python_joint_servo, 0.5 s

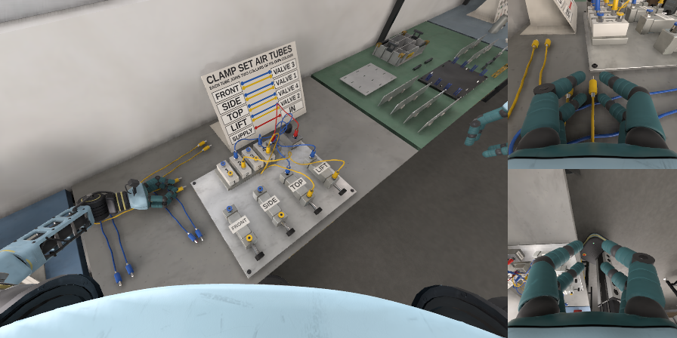R joints 103 75 -98 66 -83 101 -43, 443 -545 287, -8 12 -99, -83 -56 0, 25, tips 19 -20 131, 19 21 131, -19 20 131, -19 -21 131. L joints -4 57 -28 74 -30 52 151, 430 301 27, 48 -80 -36, -86 -52 0, 17, tips 19 17 131, 19 -17 131, -19 -16 131, -19 16 130. Torso joints 810. Base. Head 2 57. Camera 121 1 656, 54 1 -84, 3 -100 0
right.servo_j([1.795, 1.310, -1.708, 1.149, -1.445, 1.766, -0.748])
right.gripper.move(0.025)
right.move_thumb(0.019, -0.020, 0.131)
right.move_index(0.019, 0.021, 0.131)
right.move_middle(-0.019, 0.020, 0.131)
right.move_ring(-0.019, -0.021, 0.131)
left.servo_j([-0.072, 0.989, -0.481, 1.296, -0.526, 0.907, 2.627])
left.gripper.move(0.017)
left.move_thumb(0.019, 0.017, 0.131)
left.move_index(0.019, -0.017, 0.131)
left.move_middle(-0.019, -0.016, 0.131)
left.move_ring(-0.019, 0.016, 0.130)
torso.move(0.810)
base.move(0.000, 0.000, 0.000)
head.move(0.027, 1.002)

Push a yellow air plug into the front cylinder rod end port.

right.servo_j([1.794, 1.306, -1.708, 1.144, -1.444, 1.766, -0.749])
right.move_ring(-0.019, -0.020, 0.131)
left.servo_j([-0.071, 0.983, -0.483, 1.293, -0.527, 0.906, 2.625])
left.gripper.move(0.000)
left.move_thumb(0.019, 0.007, 0.131)
left.move_index(0.019, -0.006, 0.131)
left.move_middle(-0.019, -0.009, 0.131)
left.move_ring(-0.019, 0.011, 0.131)
